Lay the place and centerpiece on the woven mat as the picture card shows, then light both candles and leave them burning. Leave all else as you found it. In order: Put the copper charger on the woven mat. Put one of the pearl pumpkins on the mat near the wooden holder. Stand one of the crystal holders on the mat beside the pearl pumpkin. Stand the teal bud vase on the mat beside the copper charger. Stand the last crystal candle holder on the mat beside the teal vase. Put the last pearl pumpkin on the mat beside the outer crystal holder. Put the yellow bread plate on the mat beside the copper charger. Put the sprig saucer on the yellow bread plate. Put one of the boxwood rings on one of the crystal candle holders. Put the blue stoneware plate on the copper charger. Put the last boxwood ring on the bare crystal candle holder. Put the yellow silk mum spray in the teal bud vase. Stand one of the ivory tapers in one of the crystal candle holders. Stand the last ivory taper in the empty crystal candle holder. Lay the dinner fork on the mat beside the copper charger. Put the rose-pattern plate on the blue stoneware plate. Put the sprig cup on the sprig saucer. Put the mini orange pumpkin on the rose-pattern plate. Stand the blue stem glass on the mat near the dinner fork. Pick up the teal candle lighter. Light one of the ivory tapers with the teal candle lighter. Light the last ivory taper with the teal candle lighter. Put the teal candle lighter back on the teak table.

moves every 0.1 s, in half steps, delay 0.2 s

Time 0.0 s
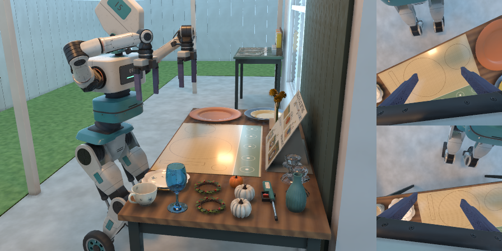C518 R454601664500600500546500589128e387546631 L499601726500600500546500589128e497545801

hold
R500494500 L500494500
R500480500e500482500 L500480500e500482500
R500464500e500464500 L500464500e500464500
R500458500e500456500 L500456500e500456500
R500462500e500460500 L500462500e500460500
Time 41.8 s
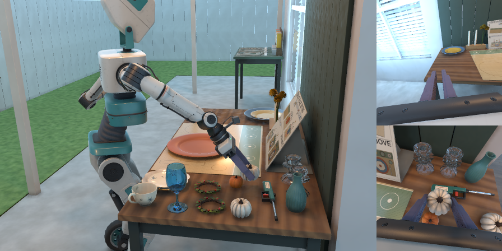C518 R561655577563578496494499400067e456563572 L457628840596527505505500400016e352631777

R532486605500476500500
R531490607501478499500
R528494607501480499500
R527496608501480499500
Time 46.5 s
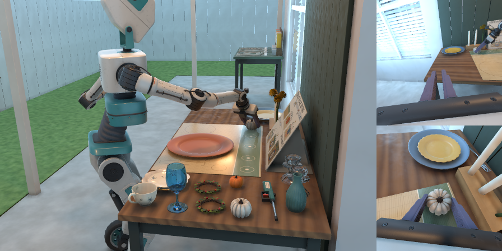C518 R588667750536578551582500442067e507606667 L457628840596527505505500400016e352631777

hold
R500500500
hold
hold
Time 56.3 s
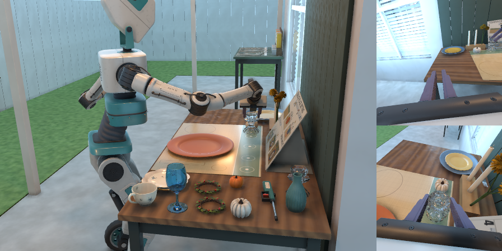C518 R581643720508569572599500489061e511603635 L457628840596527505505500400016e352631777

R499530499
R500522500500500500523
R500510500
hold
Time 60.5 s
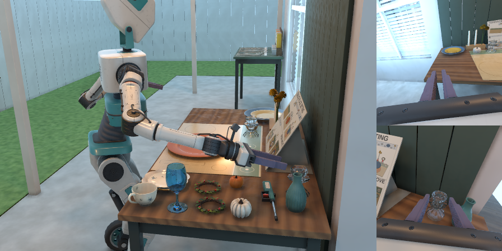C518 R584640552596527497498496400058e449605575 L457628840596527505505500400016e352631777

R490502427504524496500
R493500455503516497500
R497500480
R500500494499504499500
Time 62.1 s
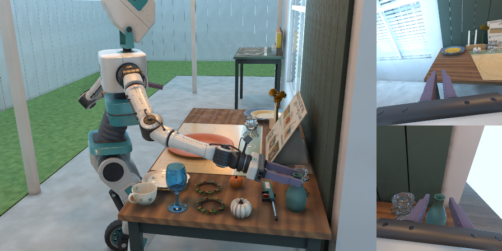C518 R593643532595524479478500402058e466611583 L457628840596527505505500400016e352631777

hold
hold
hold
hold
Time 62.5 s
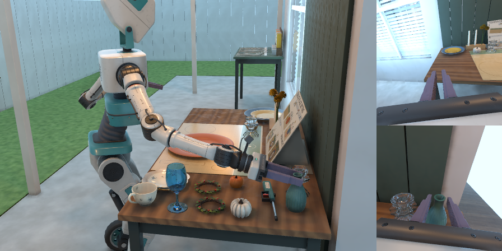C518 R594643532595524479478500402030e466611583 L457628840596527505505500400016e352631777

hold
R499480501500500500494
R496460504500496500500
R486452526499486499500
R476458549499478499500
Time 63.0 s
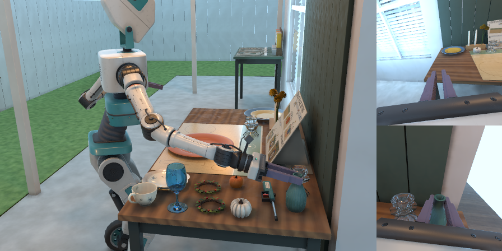C518 R594641532595524479478500402030e464608580 L458628840596527505505500400016e352631777

R468464566500470500500
R464466579500464500500 L499500501
R464472593500464497500
R467478601500466497500
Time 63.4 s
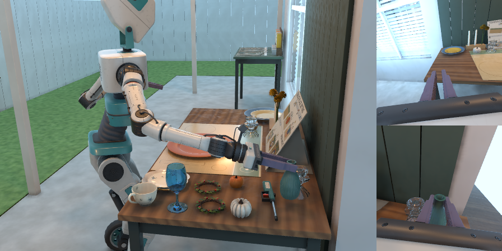C518 R588633544597525496496500400030e453603575 L457628840596527505505500400016e352631777

R474488605501470499500
R483498611500474500500e477500498
R487502612499476499500e484502499
R487502612501476499500e489504500
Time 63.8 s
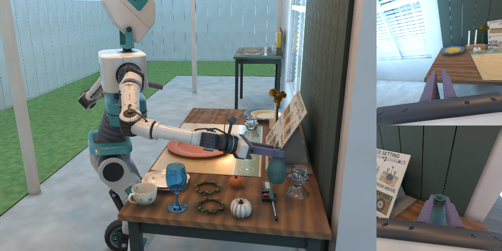C518 R581630566595524519520500402030e445603574 L457628840596527505505500400016e352631777

R487504612501476499500
R489504613500476500500 L500500500
R489502613500476500500
R487502612500478500500
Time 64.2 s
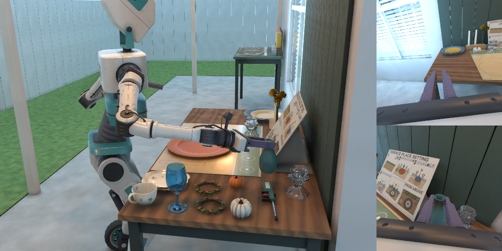C518 R579631590590524535537500407030e444604574 L457628840596527505505500400016e352631777

R486504611500478500500
R486504611500476500500 L500500500
R486504611501476499500
R484504612501476499500
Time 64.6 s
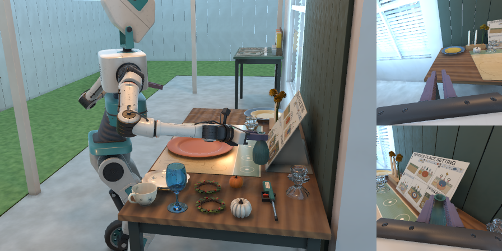C518 R576632615583524550552500414030e446604575 L457628840596527505505500400016e352631777

R484504612500476500500
R488502611500478500500
R495504609500478500500 L500500500
R501506609500478500500
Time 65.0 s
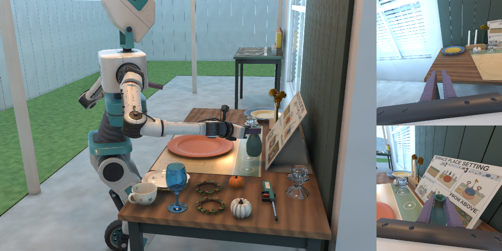C518 R572633640573524564566500425030e453605576 L457628840596527505505500400016e352631777

R508506607500480500500
R512506606500482500500
R514506602500482500500
R513506593500484500500
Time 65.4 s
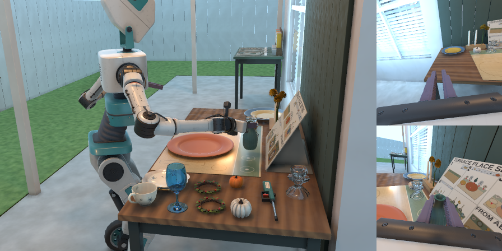C518 R573635664562523575577500436030e466609582 L458628840596527505505500400016e352631777

R510504573500488500500
R507502548500492500500
R503500523500496500500
R502498507
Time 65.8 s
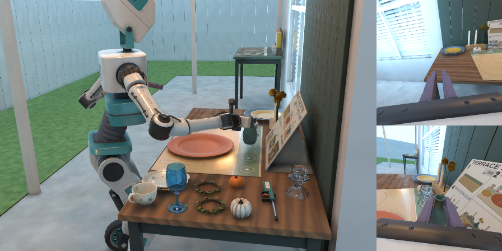C518 R575636682553524581584500445030e475613589 L458628840596527505505500400016e352631777

hold
hold
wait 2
R500514500
R500528500
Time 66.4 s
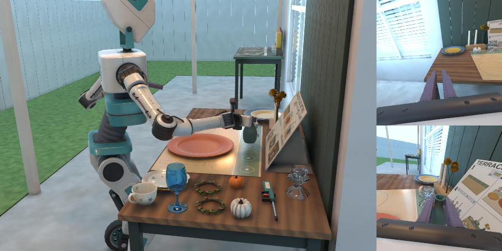C518 R576636684552524582584500446030e476613590 L458628840596527505505500400016e352631777

R500530500
R500522500500500500527
R500510500
hold
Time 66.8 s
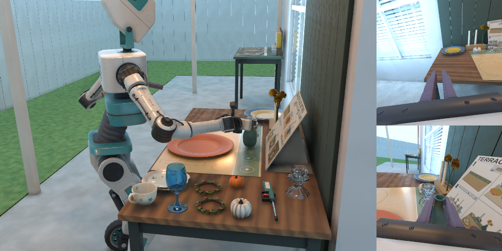C518 R576642684552524582584500446030e475617592 L458628840596527505505500400016e352631777

hold
hold
hold
hold
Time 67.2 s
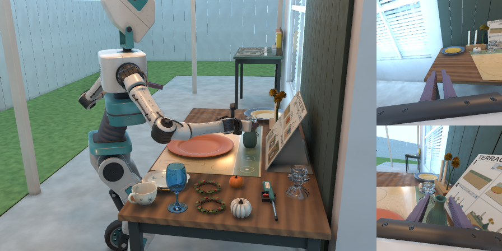C518 R576642684552524582584500446057e475618592 L457628840596527505505500400016e352631777

hold
R490496482
R479490464
R476490452
R480492442499502501527
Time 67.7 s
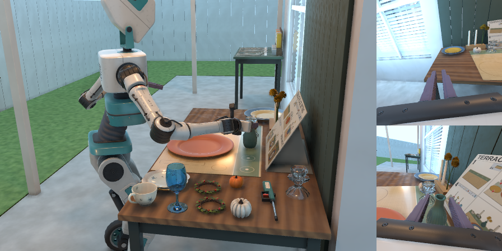C518 R574642681552524582584500446057e474617591 L458628840596527505505500400016e352631777

R491496425499504504500
R501498412497504506500e477464469
R506500401496508507500e478460471
R509500395494510506500e477462472
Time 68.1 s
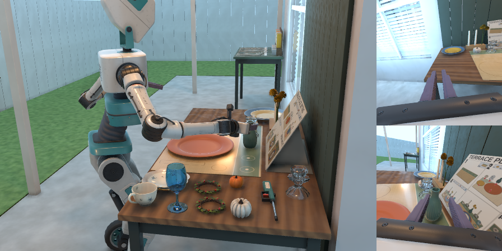C518 R571640664554526580583501444063e466610583 L457628840596527505505500400016e352631777

R509500392494512506500e478466476
R513498391494516506500e478466479
R513498391494518506500e481466482
R514498392496518504500e484470485
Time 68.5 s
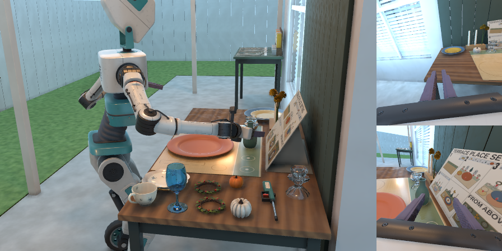C518 R574640641560532573577503436084e461602577 L457628840596527505505500400016e352631777

R516498391496520504500
R516498391494520506500
R516496391494520506500
R516496391496520504500
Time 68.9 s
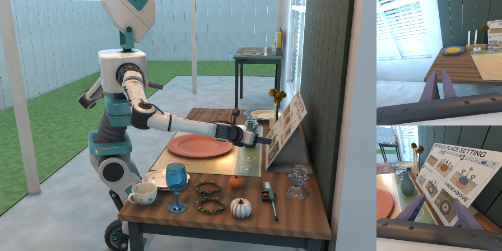C518 R577640617568537563567503426084e458596574 L457628840596527505505500400016e352631777

R514498389496520504500
R514498389494522506500
R517500389494526506500
R519502391496528507500
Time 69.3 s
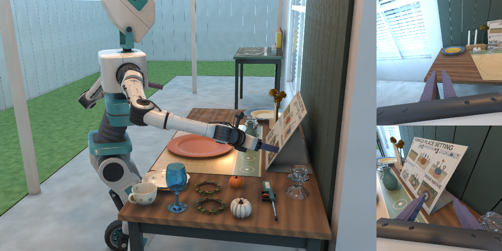C518 R580639592576542551555503416084e458593573 L457628840596527505505500400016e352631777

R520504392494532506500
R519506399494536506500
R516512413494536506500
R517510427496532504500
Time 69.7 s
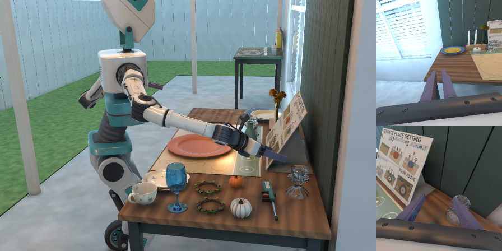C518 R584639569583547530534502406084e460589573 L457628840596527505505500400016e352631777

R513508449496524504500
R508504469497516503500
R502504486499510501500
hold
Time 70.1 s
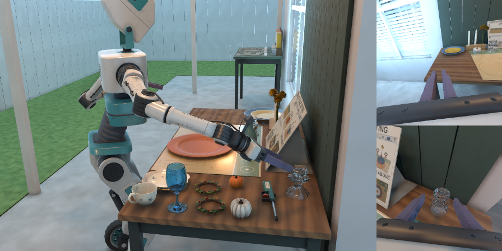C518 R587641557586550514515500401084e462586573 L457628840596527505505500400016e352631777

hold
R501498501
hold
hold
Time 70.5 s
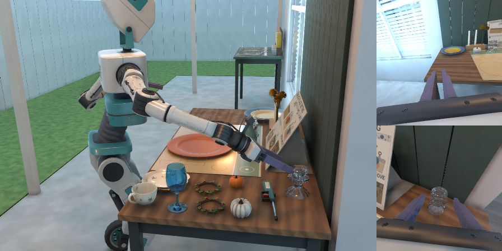C518 R587641557586550512514500401084e462585573 L457628840596527505505500400016e352631777

R506506500
R514510500
R520510502
R526514502
R535520503
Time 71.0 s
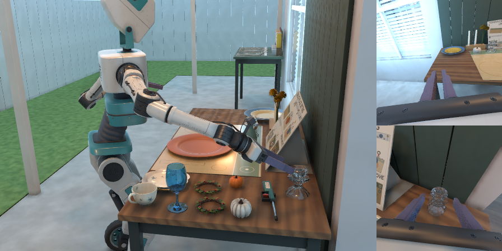C518 R589642557586550512514500401084e464589574 L457628840596527505505500400016e352631777

R545524507
R545522507 L500500500
R536516506
R524510504
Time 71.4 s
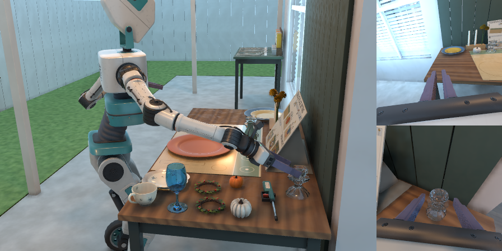C518 R597647558586550512514500401084e474599581 L457628840596527505505500400016e352631777

R514508500500500500460
R508504500500500500460
R504502501500500500460
hold
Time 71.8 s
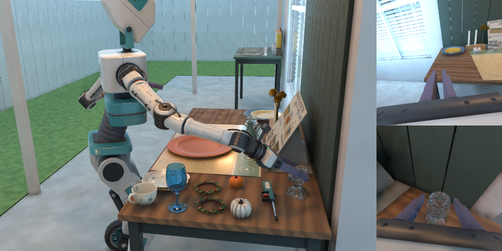C518 R602650559586550512514500401084e479601585 L457628840596527505505500400016e352631777

R501500499500500500460
R500500500500500500490
R500500500499500499490
R500500500499500499490
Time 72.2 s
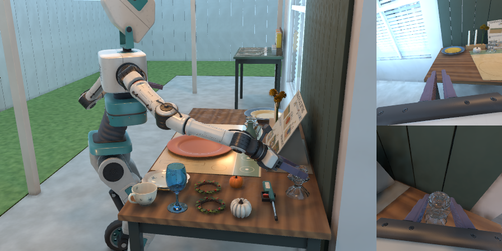C518 R602650559585550513514501401061e480601586 L457628840596527505505500400016e352631777

hold
hold
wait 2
R500478500500500500500
R496456502500498500500
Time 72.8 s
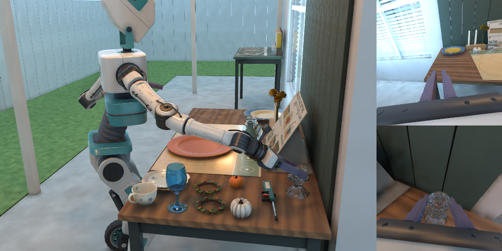C518 R602650559586550512514500401061e479601586 L457628840596527505505500400016e352631777

R486438512500488500500
R474436525500478500500
R467436538501470499500
R460440550500464497500
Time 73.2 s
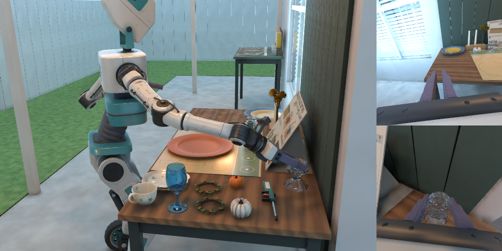C518 R599639562584551519522500403061e475595581 L457628840596527505505500400016e352631777

R458454565500462497500
R458472576500460500500
R461486587500460500500
R461496596501462499500
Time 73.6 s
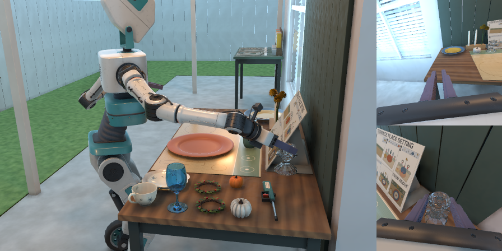C518 R590630575576550542548500413061e471590577 L457628840596527505505500400016e352631777

R460504600501462499500
R459508601500462500500
R460512603500462500500
R461514604501462501500
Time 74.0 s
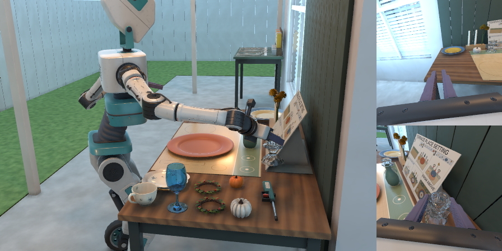C518 R581630596561550562571500430061e469589576 L457628840596527505505500400016e352631777

R463516606503462500500
R466518603501462499500
R470522604500462500500
R474522602500462500500
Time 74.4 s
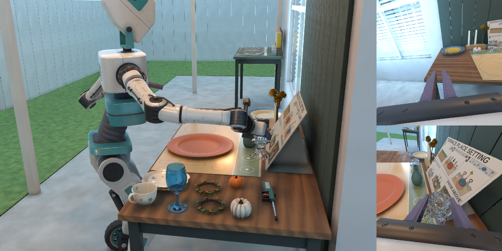C518 R573634619541550577588500453061e471595579 L457628840596527505505500400016e352631777

R478526601501464499500
R482528594501468499500
R489524572500476500500
R494516547500484500500
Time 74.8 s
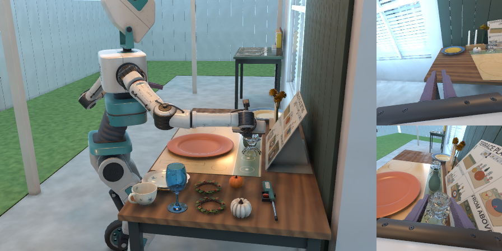C518 R568640641519550585598500479061e480603587 L457628840596527505505500400016e352631777

R496506521500492500500
hold
hold
hold
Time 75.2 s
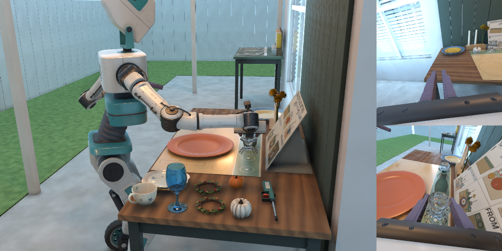C518 R567643647512550586599500486061e484605591 L457628840596527505505500400016e352631777

R500514500
R500528500
R500530500
R500522500500500500523
R500512500
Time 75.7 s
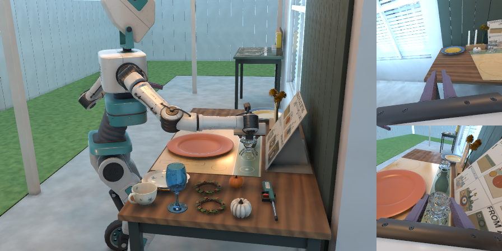C518 R567647647512550586599500486061e484607592 L457628840596527505505500400016e352631777

hold
hold
hold
hold
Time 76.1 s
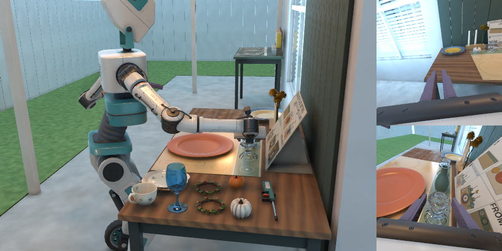C518 R567649647512550586599500486084e484608592 L457628840596527505505500400016e352631777

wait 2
R497490483
R493478463
R493472449
R496472446499502501508
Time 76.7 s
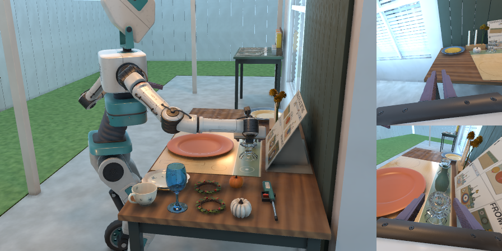C518 R567647645512550586599500486084e484606591 L457628840596527505505500400016e352631777

R506482442494508506500
R516494437490516510500
R518504429486524514500
R517510422485528516500
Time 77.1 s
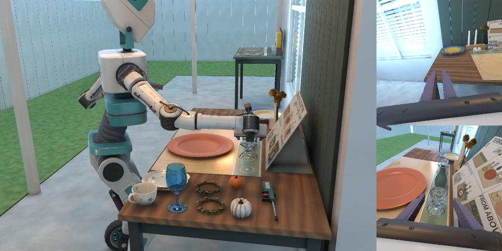C518 R567643632514553584598502482092e484602589 L457628840596527505505500400016e352631777

R508512414483530515500
R498510407485532513500
R488510403485534510500
R482510400486534509500
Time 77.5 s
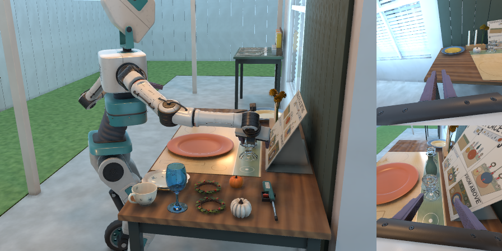C518 R570645615525564573591510461092e480596584 L457628840596527505505500400016e352631777

R478510399486534509500
R476510397486534509500
R475508396486532509500
R472508396485532510500
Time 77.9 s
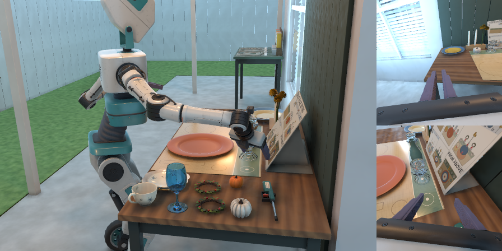C518 R566647592537573557577510437092e469587576 L457628840596527505505500400016e352631777

R471510395485534510500
R469510396486534509500
R468508400488534510500
R464508405488534510500
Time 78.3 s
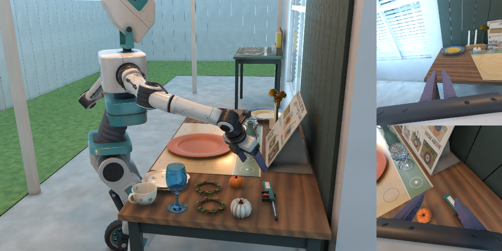C518 R561649572543581541561508421092e465577574 L457628840596527505505500400016e352631777

R460508412489536512500
R457508415492536512500
R456506419492534512500
R453506422493534513500
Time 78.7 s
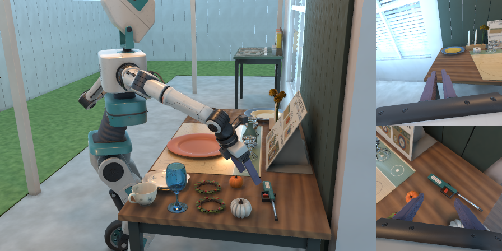C518 R553650551545587522537504407092e462567573 L457628840596527505505500400016e352631777

R452506429493534513500
R456506436495532511500
R465504453497524509500
R477504469499516507500
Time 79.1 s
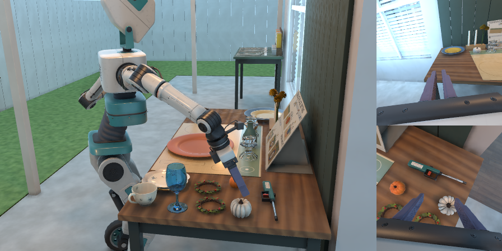C518 R542652532540592504509501400092e462562574 L457628840596527505505500400016e352631777

R488500486
R496500496499502501500
hold
hold
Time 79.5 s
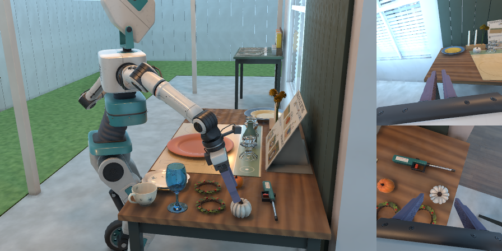C518 R538652526536593500498501400092e462562574 L457628840596527505505500400016e352631777

hold
hold
R501500501
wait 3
R508522500
R517544500
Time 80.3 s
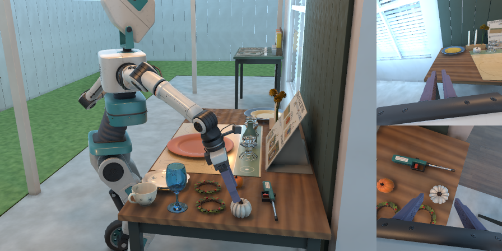C518 R538652526536593499498500400092e462562574 L457628840596527505505500400016e352631777

R523558499
R524558498
R517548500
R513532498500500500474
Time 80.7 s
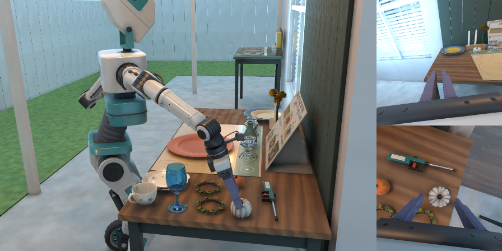C518 R542662526536593500499500400092e464576573 L457628840596527505505500400016e352631777

R507516498
R503510500
hold
hold
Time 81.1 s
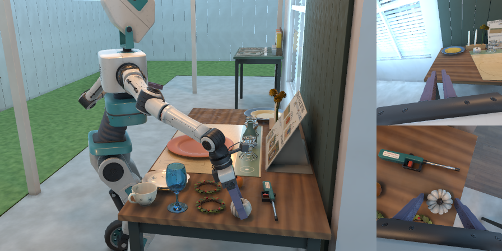C518 R544668526536593500498501400071e465585574 L457628840596527505505500400016e352631777

hold
R501502499500500500495
hold
hold
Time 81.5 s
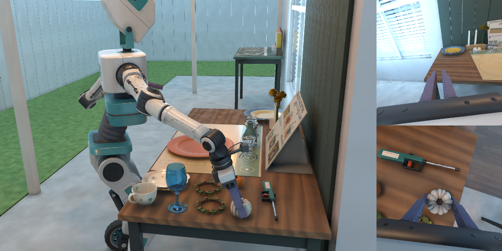C518 R544668526536593500498501400069e465585574 L457628840596527505505500400016e352631777

hold
R501480501
R503462506500496500500
R510452521499488499500
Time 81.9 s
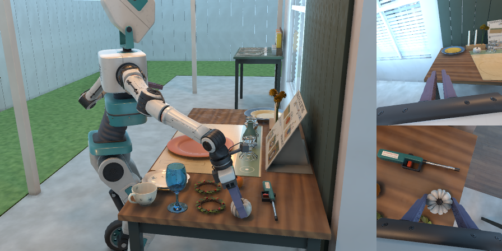C518 R544667526536593500498501400069e465584574 L457628840596527505505500400016e352631777

R519456538500478500500
R528460552500470500500
R533464561501466499500
R531470571500464500500
